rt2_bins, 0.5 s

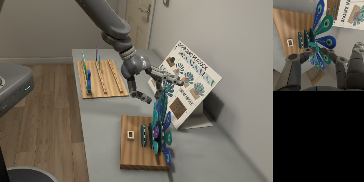R 620 203 202, 58 -2 -81, 77 32 55, 13, tips 0 -19 176, 30 117 164, 0 18 178, -30 118 163. Base. Camera 672 -567 694, -12 84 -53, 97 21 11

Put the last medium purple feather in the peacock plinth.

0 73 195 133 129 141 132 231 128 128 128 128 131 126 128 128 128 128 131 125 128 128 128
